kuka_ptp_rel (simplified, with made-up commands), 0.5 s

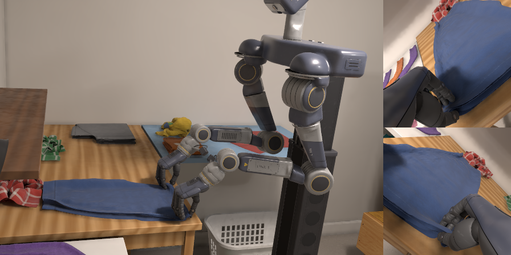R joints 29 -20 -33 110 -5 -52 -9, 396 -122 838, 8 1 -100, 98 16 8, 6, tips 15 31 126, 21 53 126, 4 52 126, -13 48 122, -28 49 110. L joints 15 -18 -29 110 -13 -52 7, 392 100 838, 8 -1 -100, -99 12 -8, 16, tips 15 -19 125, 21 -49 125, 4 -50 126, -12 -48 122, -28 -50 110. Torso joints 655. Base. Camera 761 1333 1493, -28 -92 -27, -96 27 9

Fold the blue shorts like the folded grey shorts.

R: PTP_REL {A1 0.01, A2 0.06, A3 -0.01, A4 -0.05, A5 0.02, A6 -0.01, A7 0.01}
R: GRIP(0.0)
R: SET_thumb({thumb_x 4.4, thumb_y 32.0, thumb_z -16.6})
R: SET_index({index_x -2.7, index_y -18.4, index_z -9.1})
R: SET_middle({middle_x 0.8, middle_y -9.4, middle_z -4.5})
L: PTP_REL {A1 0.01, A2 0.06, A3 -0.02, A4 -0.05, A5 0.00, A6 -0.02, A7 0.03}
L: GRIP(0.0)
L: SET_thumb({thumb_x 2.9, thumb_y -40.6, thumb_z -13.4})
L: SET_index({index_x -2.1, index_y 17.0, index_z -9.3})
L: SET_middle({middle_x 0.9, middle_y 7.1, middle_z -5.8})
